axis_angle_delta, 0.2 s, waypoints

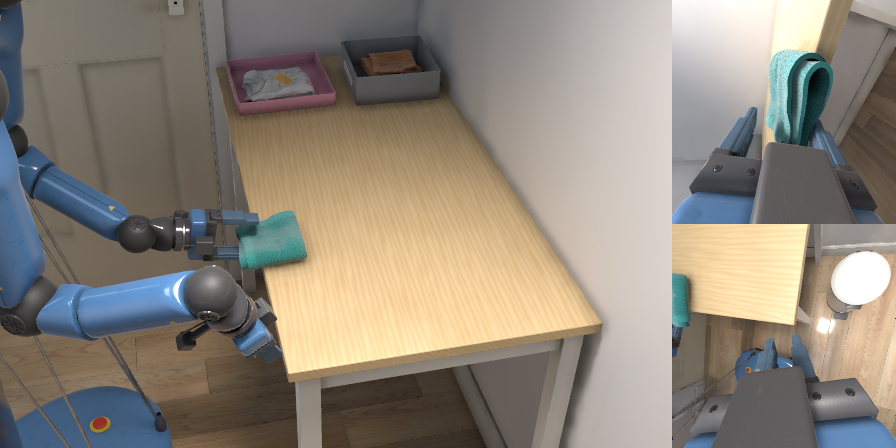R 448 -279 81, 37 33 -87, 31 -93 -23, 23. L 465 102 20, 98 0 -18, -18 0 -98, 74. Base. Camera 349 -1309 1093, 16 79 -60, 98 -21 0

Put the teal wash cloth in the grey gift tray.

right position: 0.0 0.0 0.0
left position: -0.1 0.1 1.0; rotation: -0.04 1.00 0.00 2.1
base: 0.0 0.0 0.0
